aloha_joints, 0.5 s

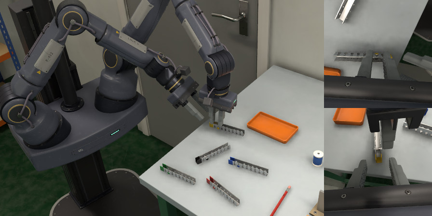R joints -79 66 -17 87 -67 28 105, 384 303 49, 68 29 -67, 39 -92 0, 40. L joints 14 27 5 98 -24 59 -62, 447 306 47, -8 -4 -100, -92 -39 9, 18. Torso joints 478. Camera 1279 -368 945, -69 40 -61, 57 81 -12
[0.251, 0.469, 0.096, 1.707, -0.427, 1.035, -1.089, 0.17, -1.383, 1.155, -0.289, 1.525, -1.176, 0.484, 1.826, 0.37, 0.478]

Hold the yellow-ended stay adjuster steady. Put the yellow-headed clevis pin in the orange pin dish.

[0.253, 0.497, 0.087, 1.713, -0.440, 1.008, -1.079, 0.17, -1.375, 1.197, -0.307, 1.506, -1.191, 0.457, 1.851, 0.24, 0.478]
